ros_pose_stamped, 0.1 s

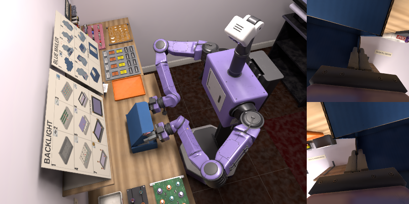R 540 -94 124, 96 -9 -26, 11 99 6, 6. L 544 106 124, 96 5 -27, -7 100 -6, 6. Base. Camera 556 616 1184, -8 -57 -82, -97 23 -6
right_pose: {position: {x: 0.5404, y: -0.0943, z: 0.1235}, orientation: {x: 0.060, y: 0.793, z: -0.010, w: 0.607}}
right_gripper: {position: 0.0062}
left_pose: {position: {x: 0.5442, y: 0.1060, z: 0.1238}, orientation: {x: -0.043, y: 0.795, z: -0.003, w: 0.606}}
left_gripper: {position: 0.0062}
base: {forward: 0.0000, left: 0.0000, turn_left: 0.000}

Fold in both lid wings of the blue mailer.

right_pose: {position: {x: 0.5323, y: -0.0976, z: 0.1062}, orientation: {x: 0.015, y: 0.735, z: -0.007, w: 0.678}}
right_gripper: {position: 0.0000}
left_pose: {position: {x: 0.5360, y: 0.1100, z: 0.1055}, orientation: {x: 0.001, y: 0.737, z: -0.007, w: 0.676}}
left_gripper: {position: 0.0000}
base: {forward: -0.0002, left: 0.0000, turn_left: 0.000}
